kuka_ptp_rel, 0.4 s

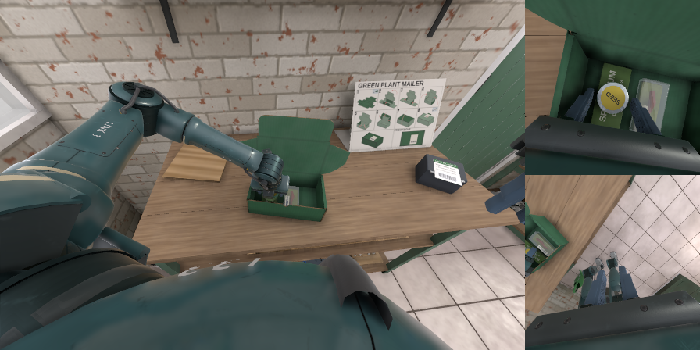R joints 124 60 -100 119 -65 99 -110, 358 -241 327, 0 0 -100, -17 -99 0, 24. L joints 89 34 -118 110 -126 67 -78, 468 151 42, 37 9 -92, 24 -97 0, 66. Torso joints 458. Base. Head 23 47. Camera 103 31 536, 63 26 -73, 38 -92 0

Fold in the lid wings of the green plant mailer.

R: PTP_REL {A1 0.17, A2 -1.43, A3 0.26, A4 -1.30, A5 0.52, A6 0.15, A7 0.18}
R: GRIP(24.2)
L: PTP_REL {A1 9.18, A2 2.31, A3 2.48, A4 6.06, A5 9.00, A6 4.64, A7 -2.21}
SET_torso({t1 -5.2})
